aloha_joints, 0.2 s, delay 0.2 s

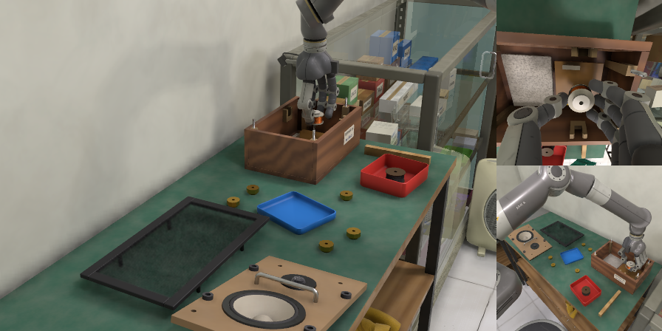R joints 13 64 -38 74 21 64 31, 602 -401 104, -2 -5 -100, -26 -96 5, 43, tips 0 -31 175, 30 25 177, 0 35 179, -30 25 177. Torso joints 842. Base. Camera 378 1218 683, 22 -88 -41, -97 -24 -1
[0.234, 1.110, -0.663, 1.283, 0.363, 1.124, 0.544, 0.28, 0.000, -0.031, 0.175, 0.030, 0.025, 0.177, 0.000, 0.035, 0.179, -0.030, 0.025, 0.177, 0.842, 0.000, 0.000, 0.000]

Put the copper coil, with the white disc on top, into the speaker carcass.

[0.238, 1.126, -0.655, 1.283, 0.379, 1.099, 0.549, 0.18, 0.000, -0.023, 0.173, 0.030, 0.026, 0.177, 0.000, 0.022, 0.176, -0.030, 0.025, 0.177, 0.843, 0.000, 0.000, 0.000]
